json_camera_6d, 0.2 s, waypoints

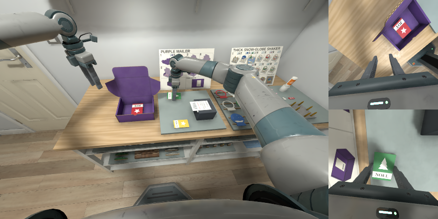R 73 -108 832, 0 66 75, -4 75 -66, 73. L -359 -131 578, 0 66 75, 84 40 -35, 44. Base. Head -6 49. Camera 1387, 0 -66 -76
{"right": {"position": [0.073, -0.108, 0.832], "rotation": [0.999, 0.036, -0.028, -0.045, 0.752, -0.657], "gripper": 0.073}, "left": {"position": [-0.359, -0.131, 0.578], "rotation": [0.536, -0.637, 0.553, 0.844, 0.404, -0.353], "gripper": 0.044}, "base": [0.000, 0.000, 0.000], "head": [-0.098, 0.851]}

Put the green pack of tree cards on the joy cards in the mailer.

{"right": {"position": [0.073, -0.134, 0.801], "rotation": [0.999, 0.038, -0.036, -0.052, 0.753, -0.656], "gripper": 0.070}, "left": {"position": [-0.359, -0.131, 0.578], "rotation": [0.539, -0.635, 0.553, 0.842, 0.403, -0.358], "gripper": 0.044}, "base": [0.000, 0.000, 0.000], "head": [-0.095, 0.850]}
